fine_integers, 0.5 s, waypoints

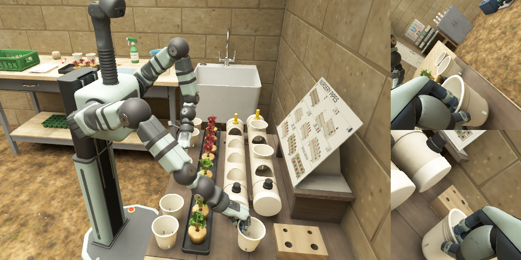R 668 -298 97, 15 4 -99, 97 18 15, 0, tips 14 31 104, 18 44 106, 4 40 104, -10 41 103. L 364 -15 101, 2 -14 -99, -17 98 -14, 0, tips 13 -31 105, 18 -42 105, 4 -42 104, -11 -44 103. Base. Camera 706 -914 796, -26 83 -50, 95 30 0
66769,-29757,9694,19502,23443,1934,0,1402,3055,10377,1833,4379,10593,359,4027,10378,-1037,4064,10309,36441,-1503,10123,-2696,31106,-2179,0,1332,-3087,10457,1787,-4220,10548,365,-4232,10377,-1076,-4434,10305,0,0,0

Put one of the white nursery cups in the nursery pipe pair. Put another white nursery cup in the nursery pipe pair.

66779,-26726,19703,19270,23490,1873,18,1390,4222,9970,1658,3491,10248,367,3923,10319,-1015,3815,10117,39480,871,21794,-4563,30721,-2136,0,1408,-4444,9950,1712,-3436,10289,364,-4255,10358,-1010,-4112,10158,11,-17,5
